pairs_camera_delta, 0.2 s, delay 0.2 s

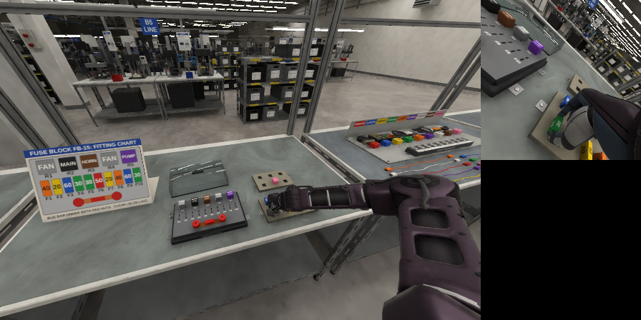R 131 213 667, 0 81 58, -26 -56 79, 14, tips 13 20 105, 12 57 106, 5 37 61, -8 34 55, -18 33 49. Base. Head -14 35. Camera 599, 0 -81 -58

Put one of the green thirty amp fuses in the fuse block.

position x=-4 y=-25 z=-17 grip=-14 thumb thumb_x=+3 thumb_y=+29 thumb_z=-12 index index_x=+6 index_y=-31 index_z=-14 middle middle_x=+0 middle_y=+0 middle_z=-4 ring ring_x=+0 ring_y=+0 ring_z=-3 little little_x=+1 little_y=+1 little_z=-2 | base forward=+0 left=+0 turn_left=+0.0 | head pan=-0.1 tilt=+0.0
